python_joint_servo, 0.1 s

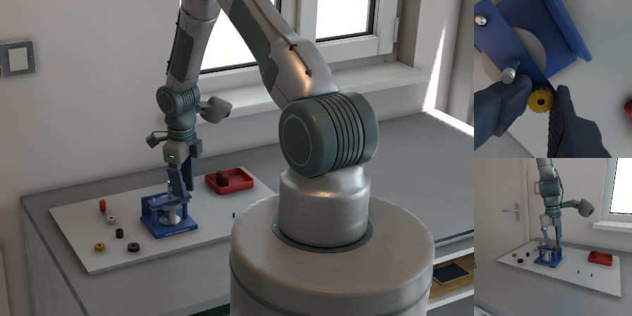R joints -2 56 98 -17 22 157, 617 -8 107, 10 -11 -99, 64 -75 14, 22. Torso joints 370. Base. Camera -915 680 977, 80 -43 -43, -47 -88 1
arm.servo_j([-0.032, 0.970, 1.712, -0.301, 0.378, 2.742])
arm.gripper.move(0.022)
torso.move(0.370)
base.move(0.000, 0.000, 0.000)

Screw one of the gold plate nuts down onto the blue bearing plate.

arm.servo_j([-0.021, 0.967, 1.721, -0.246, 0.341, 2.422])
arm.gripper.move(0.037)
